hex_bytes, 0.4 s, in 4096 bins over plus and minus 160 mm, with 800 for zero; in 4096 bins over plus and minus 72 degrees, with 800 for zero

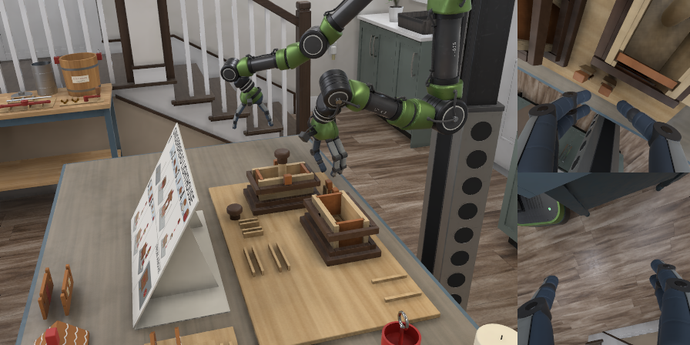R -51 714 1907, 0 100 0, -100 0 -2, 126, tips 0 -75 146, 12 74 147, -12 74 147. L 173 602 1238, 15 98 -14, -56 20 81, 36, tips 0 27 145, 12 -26 147, -12 -27 147. Base. Camera 699, -2 44 90, 100 4 0

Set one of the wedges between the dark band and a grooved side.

8008008008008008000008008008008008008008008008007FD80680D7FC7F7804B5F800800800800800800800800800800800800
